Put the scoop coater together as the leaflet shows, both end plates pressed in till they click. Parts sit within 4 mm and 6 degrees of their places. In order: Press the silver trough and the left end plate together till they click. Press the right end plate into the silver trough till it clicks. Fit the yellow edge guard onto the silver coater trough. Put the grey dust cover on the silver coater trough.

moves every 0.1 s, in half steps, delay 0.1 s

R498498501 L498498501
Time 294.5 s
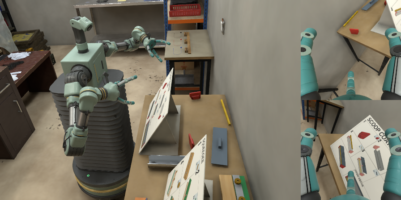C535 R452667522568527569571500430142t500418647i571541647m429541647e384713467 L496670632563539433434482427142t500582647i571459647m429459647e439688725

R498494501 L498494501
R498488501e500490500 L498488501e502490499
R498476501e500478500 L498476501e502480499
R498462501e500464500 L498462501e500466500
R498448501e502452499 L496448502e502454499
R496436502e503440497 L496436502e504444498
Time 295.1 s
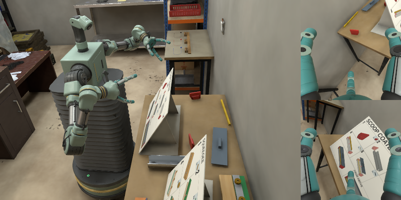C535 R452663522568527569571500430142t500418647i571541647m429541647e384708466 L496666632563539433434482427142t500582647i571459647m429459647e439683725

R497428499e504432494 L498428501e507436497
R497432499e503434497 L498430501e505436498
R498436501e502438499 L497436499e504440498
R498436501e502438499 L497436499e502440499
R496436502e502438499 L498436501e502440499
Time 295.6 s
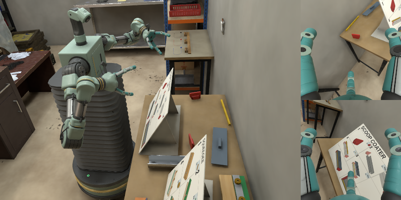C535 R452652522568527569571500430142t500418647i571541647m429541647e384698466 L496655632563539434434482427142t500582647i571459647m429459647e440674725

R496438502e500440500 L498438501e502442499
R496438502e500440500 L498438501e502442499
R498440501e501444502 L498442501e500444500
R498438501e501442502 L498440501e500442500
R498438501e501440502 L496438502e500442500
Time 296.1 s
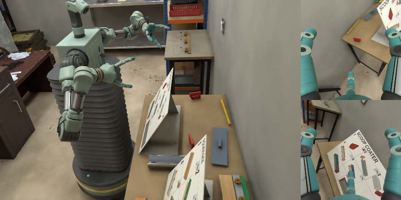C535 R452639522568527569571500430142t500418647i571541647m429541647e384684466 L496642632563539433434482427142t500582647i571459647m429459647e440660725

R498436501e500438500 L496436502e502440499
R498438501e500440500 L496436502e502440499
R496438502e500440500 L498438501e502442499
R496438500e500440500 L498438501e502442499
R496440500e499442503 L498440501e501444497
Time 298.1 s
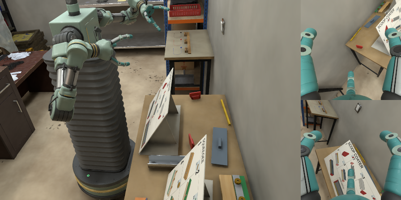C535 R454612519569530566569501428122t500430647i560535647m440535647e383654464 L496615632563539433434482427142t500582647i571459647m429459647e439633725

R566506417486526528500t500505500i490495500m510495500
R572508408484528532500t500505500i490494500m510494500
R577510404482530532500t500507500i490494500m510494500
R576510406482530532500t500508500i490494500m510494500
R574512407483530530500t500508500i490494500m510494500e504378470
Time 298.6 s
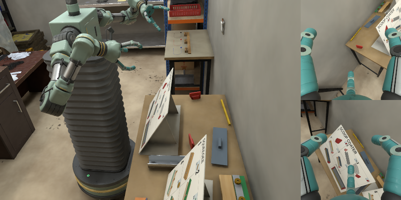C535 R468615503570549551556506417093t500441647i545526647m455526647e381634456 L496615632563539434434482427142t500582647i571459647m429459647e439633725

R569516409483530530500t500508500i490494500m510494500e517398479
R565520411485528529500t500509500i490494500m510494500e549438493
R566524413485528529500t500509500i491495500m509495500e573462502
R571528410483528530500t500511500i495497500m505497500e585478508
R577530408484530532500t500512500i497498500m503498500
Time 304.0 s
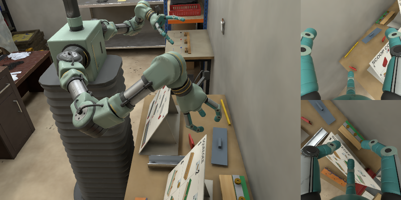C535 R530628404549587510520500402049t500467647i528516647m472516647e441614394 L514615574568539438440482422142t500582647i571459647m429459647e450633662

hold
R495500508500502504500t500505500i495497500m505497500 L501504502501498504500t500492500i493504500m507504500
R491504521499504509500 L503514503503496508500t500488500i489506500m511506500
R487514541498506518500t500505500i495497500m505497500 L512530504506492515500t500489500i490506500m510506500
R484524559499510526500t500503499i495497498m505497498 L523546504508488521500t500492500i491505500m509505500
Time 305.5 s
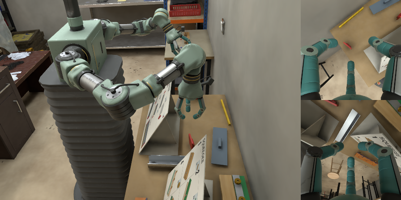C535 R519651440492600501497501400035t500474646i522513647m478513647e462610408 L531651576548583470478478405065t500547647i532481647m468481647e469631648

R482634537501508519500 L544592503517476541500t500488500i497502500m504502500
R481644528501506515500 L542596504519476540500t500498499i497502499m503502499
R481650524500504513500 L541604502518478538500t500493498i489506497m511506497
R479652518499504509500 L539612502516480537500t500495500i499500500m501500500e545510436
R480652514500502506500 L535624502514480533500t500493499i494503498m506503498e540520434
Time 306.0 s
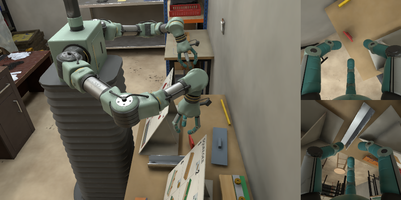C535 R516678445481598502493500400035t500474646i522513647m478513647e464623412 L539671577527595486498486401045t500535646i524486645m476486645e479632637

R479648512 L530632502513482529500t500498501i504498501m496498501e536520436
R478638510 L528638500512482527500
R479620508e486580520 L528640500512484527500
R484594504 L525630499511486524500
R488564502 L521614499510488522500
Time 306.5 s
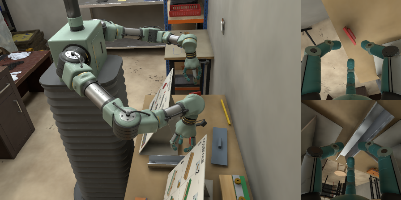C535 R512704447479598502492500400035t500474646i522513647m478513647e462638414 L545697577508600496511495401049t500533647i528484646m472484646e485637624

R492536501 L513586500508490516500
L509560501
L503532503504496505500
hold
hold
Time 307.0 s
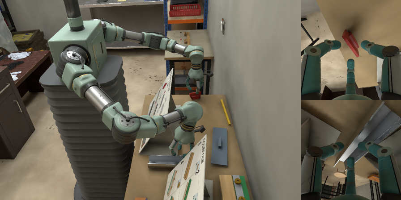C535 R512709447479598502492500400035t500474646i522513647m478513647e461641415 L547709577500600500516500401049t500533647i528484646m472484646e487641615

hold
L498498501
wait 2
R499496503e512486504
Re515470501
Re521456499
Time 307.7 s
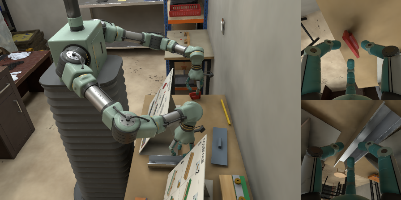C535 R512709447479598502492500400035t500474646i522513647m478513647e461640415 L547710577500600501516500401049t500533647i528484646m472484646e487641615

Re521452499
Re523446500
Re525448504
Re525444505
Re524446508
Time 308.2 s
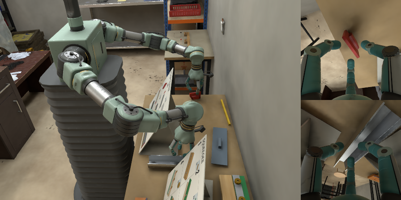C535 R512709447479598502492500400035t500474646i522513647m478513647e465630414 L547710577500600501516500401049t500533647i528484646m472484646e487642615

Re526448512
Re527446516
Re528446519
Re527444520
Re528446524
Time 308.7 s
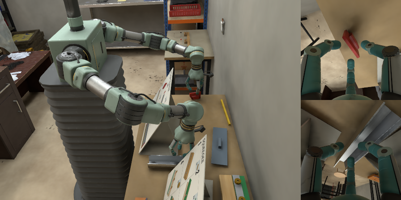C535 R512709447479598502492500400035t500474646i522513647m478513647e469619415 L547710577500600501516500401049t500533647i528484646m472484646e487641615

hold
hold
hold
hold
hold
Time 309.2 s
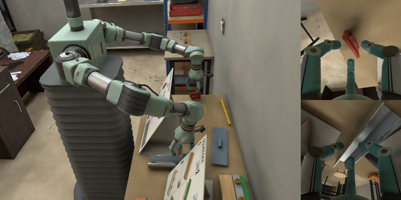C535 R512709447479598502492500400035t500474646i522513647m478513647e471614417 L547710577500600501516500401049t500533647i528484646m472484646e487642615

hold
Le505494492
Le509476497
Le514464497
Le516456498
Le516454496
Le517454494
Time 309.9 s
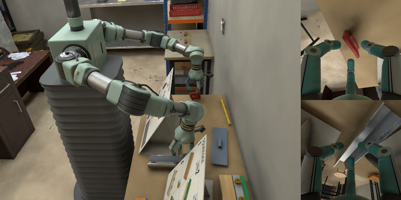C535 R512709447479598502492500400035t500474646i522513647m478513647e471614417 L547710577500600501516501401049t500533647i528484646m472484646e489635616

L496496501498500501500e519454489
Le517454487
Le519452482
Le513458484
hold
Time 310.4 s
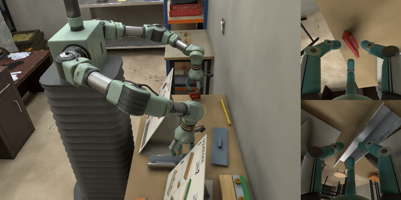C535 R512709447479598502492500400035t500474646i522513647m478513647e471614417 L547710577500600500516500401049t500533647i528484646m472484646e492626615

hold
hold
hold
hold
R496504501t500503500i497498500m503498500 L496502501t500496500i497501500m503501500
R496512500t500504500i495497500m505497500 L496508501500498500500t500494500i496502500m504502500
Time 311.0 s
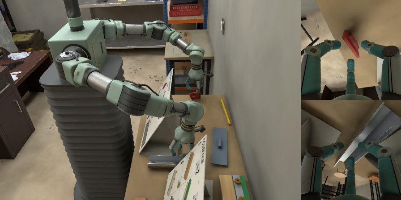C535 R512709447479598502492500400034t500475646i522513647m478513647e471614417 L547710577500600500516500401048t500532647i528484646m472484646e493624615

R494524500t500504500 L494518500t500494500i496502500
R494534500t500504501i495497500m505497500 L494526500t500494500i496502500m504503500
R494540502t500504501i495497500m505497500 L494530500500498500500t500494500i496502500m504502500
R494540502t500505500i495497500m505497500 L494530500t500494500i496503500m504502500
R494532502t500506500i495497500m505497500 L494522500t500494500i496503500m504502500
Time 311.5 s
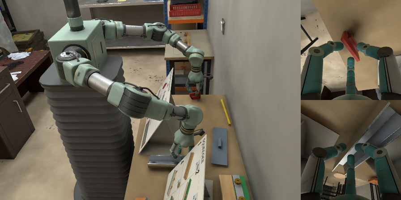C535 R511716447479598502492500400018t500482647i514508647m486508647e472618418 L547715577500600500517500401032t500521647i521487646m479487646e492627613

R496520501t500506500i495497500m505497500 L496514500t500494500i496503500m504503500
R496510501t500506500i495497500m505497500 Lt500494500i496502500m504503500
Rt500506499i495496499m505497499 Lt500494500i496502500m504503500
Rt500506499i494496499m501499499 Lt500494500i496502500m504502500
Rt500501499i494496499 Lt500494500i496502500m504502500
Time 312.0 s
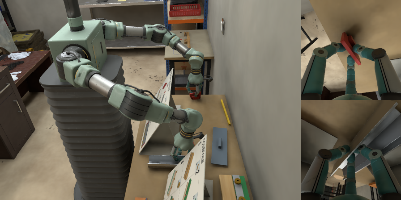C535 R511719447479598502492500400005t500490647i509506648m491506647e472620419 L547717577500600500517500401017t500513647i516490647m484491647e492629613

Rt500509495i488492492m513492492 Lt500500499i496503500m501500500
Rt500518489i478486482m524485483 Li495504500
Rt500525483i472482474m530482475 Li494504499m499500499
Rt500525483i473483475 Lt500493498i494504497m506504497
Rt500524484i473483475 Lt500483492i484510489m518511490
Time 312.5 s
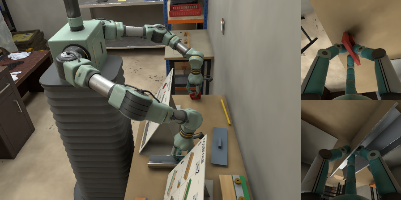C535 R511719447479598502492500400000t500491646i505504646m495504645e472620419 L547717577500600500517500401013t500513647i511493647m485491646e492629613

Lt500475485i476515480m527517481
Lt500474483i475518478m525517481
Lt500475484i477518479m522517481
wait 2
Li478518480
hold
L494494502
hold
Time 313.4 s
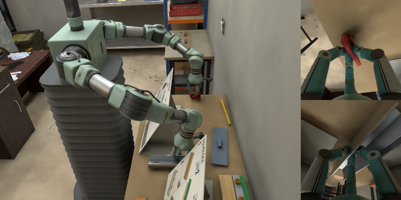C535 R511719447479598502492500400000t500491646i505504646m495504645e472620419 L547717577500600500517500401004t500510646i505492644m495492643e492629613

hold
hold
hold
R496488501 L497492503
R500480500 L497488503
R508462499498504501500 L496484501
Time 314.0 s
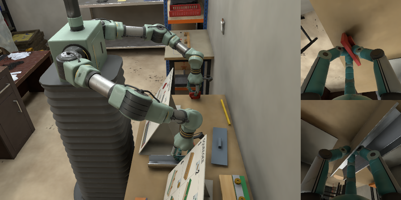C535 R511719447479598502492500400000t500491646i505504646m495504645e472620419 L546716577500600500517500401004t500510646i505492644m495492643e492628613

R520446497498508501500 L496484501
R540430492498514501500 L496486501
R561416486500522500500 L497488503
R583410482500530500500
R596410482500538500500
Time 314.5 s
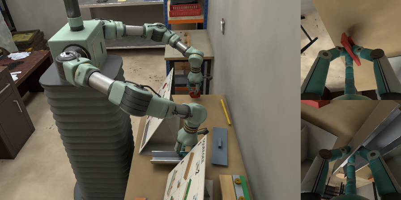C535 R518708445479598503484500401000t500491646i505504646m495504645e474614420 L546714577500600500517500401004t500510646i505492644m495492643e492627614

R596420488498542501500
R590432494498546501500
R576450508498548501500
R562464518500548500500
R551476528500550500500
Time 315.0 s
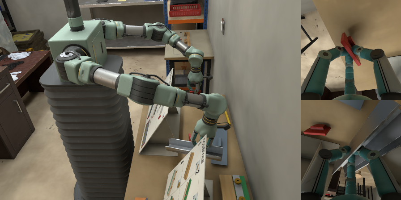C535 R536695444480598508457499410000t500491646i505504646m495504645e481613432 L546714577500600500517500401004t500510646i505492644m495492643e492627614

R544480533500550500500
R539484541498552501500
R533488550498552501500
R526494565498552501500
R517500581498552501500
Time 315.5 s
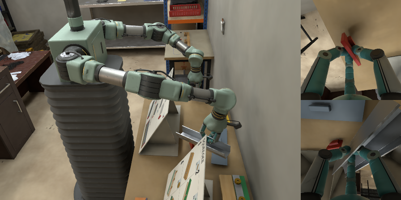C535 R545693451484598514429499429000t500491646i505504646m495504645e486615442 L546714577500600500517500401004t500510646i505492644m495492643e492627614

R507504600499552498500
R499508613500552500500 L496496500
R497510623500552500500
R494510628500552500500
R493512631500552500500
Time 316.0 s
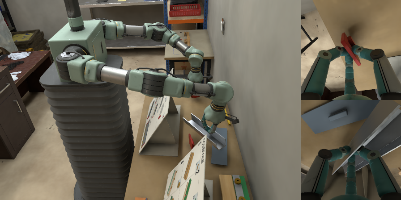C535 R548694468489598518411498454000t500491646i505504646m495504645e487615445 L546714577500600500517500401004t500510646i505492644m495492643e492627614

R493512631500552500500
R494514628500552500500
R493516624500548500500
R491524614500542500500
R487532603500534500500
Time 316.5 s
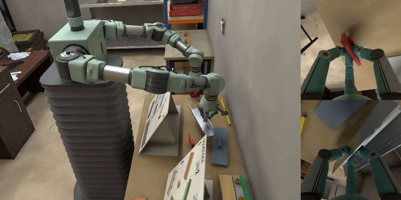C535 R548698495496598520401498489000t500491646i505504646m495504645e490618455 L546714577500600500517500401004t500510646i505492644m495492643e492627614

R487542590500526500500
R484550578502518499500
R482556571502512499500 L497496497
R481558563502510499500 L495496493500502500500
R482556556 L491496482497508499500
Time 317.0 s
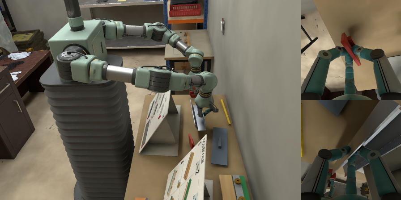C535 R546708512499598521400498505000t500491646i505504646m495504645e491625465 L546714577500600500517500401004t500510646i505492644m495492643e492627614

R484554544500506500500t500520487m526485477 L486496469496514500500
R488546532 L481498449492524501500
R491536521t500498502i498500501m500500502 L479500437490528502500
Rt500501502m501499502 L482500447492524501500
R491512503 L487498464
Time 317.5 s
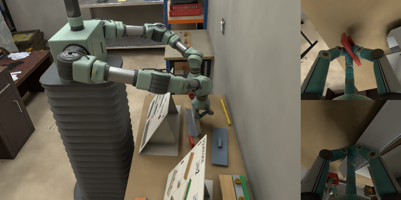C535 R545717520500598521400498508000t500492646i507502647m494503646e490631472 L544714570499600496505496400004t500510646i505492644m495492643e493627612

Rt500504498i492498496m506497497
Rt500514492i481491488m517490488 L494496496498502501500
Rt500507497i490495495m509495495 L496496500
Rt500504498i492497496m506496497
hold
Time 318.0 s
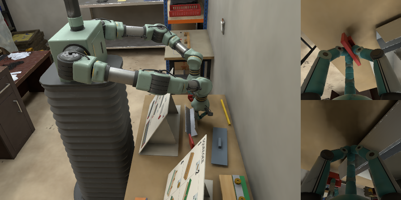C535 R544719520499598521400498508000t500492647i507502648m495503647e490632472 L543714567498600494501494400004t500510646i505492644m495492643e493628612

Ri493498496m505496497
Rt500501498i496500497m502498497 L497496497
R497496499t500491499i506506499m492504499 L496496495
R501494497t500486499i516511499m483509499 L494496489500502500500
R507494495t500482500i518512500m483510500 L493498486500504500500
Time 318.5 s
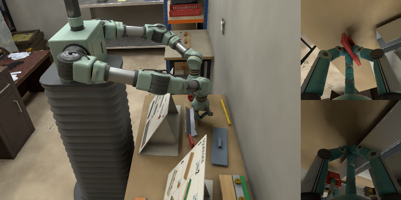C535 R545718520499598521400498508012t500484646i511506646m488506646e490632473 L543714567498600494501494400004t500510646i505492644m495492643e493628611

R511492494i517511501 L490498480
R512488493i513508500 L488498474498506501500
R511480490i509506500 L487498471498506501500
R509472484 L488498468497506499500
R502462478500502496500 L487500466497506499500
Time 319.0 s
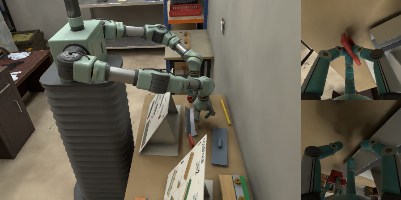C535 R547717519499598521400498508043t500472646i529516646m476514646e490632475 L542715563498600493498493400004t500510646i505492644m495492643e493628610

R490458467i500501500 L488500468497506499500
R478458459i498500500 L489500470498506501500
R467462452i497499501 L488498474498506501500
R461472453i496498501 L490498478
R462480456i496497500 L492498484500504500500
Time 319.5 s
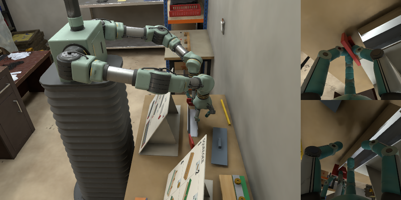C535 R546710513501598521400500509043t500472646i528517646m476514646e491626465 L540715557497600492494492401004t500510646i505492644m495492643e494629607

R466488466500500500500i497498500
R476492475
hold
hold
hold
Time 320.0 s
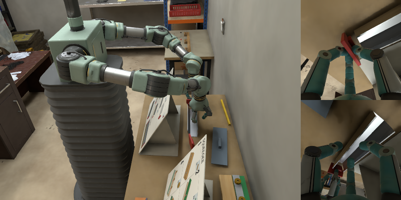C535 R541709507502598521400500509040t500472646i525514647m476514646e489622454 L540715556497600492492492401004t500510646i505492644m495492643e494629606

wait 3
R495498498
L497496499
hold
hold
R496496500
L496496500
hold
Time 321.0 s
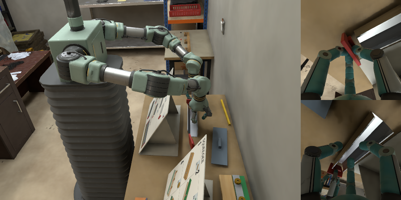C535 R541709507501598521400500509040t500472646i525514647m476514646e489622453 L540715555497600492492492401004t500510646i505492644m495492643e494629606

hold
R496504500t500504500i496497500m504498500
R494512502
R493526505499502498500t500504500i496497500m504498500
R492536507t500504500i495498500m504498500
R494542507499504498500t500504500i495498500m504498500
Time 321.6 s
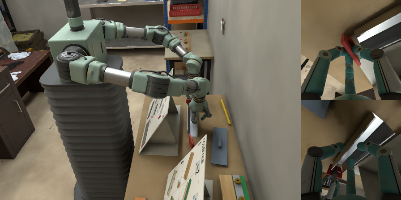C535 R540712507502598521400500509030t500477646i520511647m480511646e489624454 L540715555497600492492492401004t500510646i505492644m495492643e494629606

R494542507t500504500i495498500m504498500
R495534504t500504500i495497500m504498500
R497522503t500504500i495497500m504498500
Rt500504500i495497500m504498500
Rt500504500i495497499m504498500
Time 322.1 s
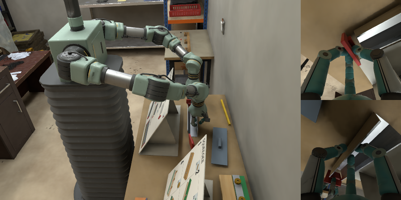C535 R540719508502598520401500510016t500483646i513508647m486508647e488629457 L540715555497600492492492401004t500510646i505492644m495492643e494629606

Rt500504500i495497499m504497500
Rt500504501i495497500m504497500
Rt500504500i496497500m504497500
Rt500505500i495497500m505497500
Rt500501500i500499500m505497500
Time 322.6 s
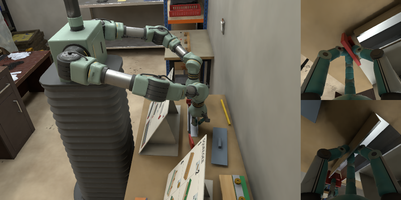C535 R540719508502598520401500510004t500489647i508505648m491505647e488629457 L540715555497600492492492401004t500510646i505492644m495492643e494629606

Ri501500499m506497499
Rt500510495i487491492m512493492
Rt500520489i475485482m521486483
Rt500526482i469481472m528482473
Rt500525483i470482473m528483474
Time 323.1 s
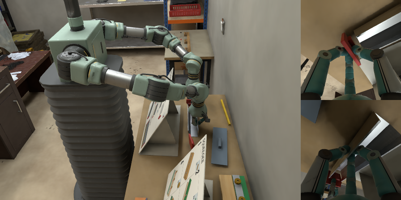C535 R540719508502598520401500510000t500490647i505504646m494504646e488629457 L540715555497600492492492401004t500510646i505492644m495492643e494629606

Rm528483474
Rt500524484
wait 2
L497498497499500498500
L495498493497500497500
L492500490496500495500
L491500488496500495500
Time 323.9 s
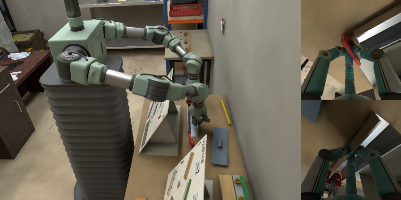C535 R540719508503598520401500510000t500491646i505504646m495504646e488629457 L540715555498600491492491401004t500510646i505492644m495492643e494629607

L493500488
L494500485
L496502484
L497504486
R496496501 L497504486
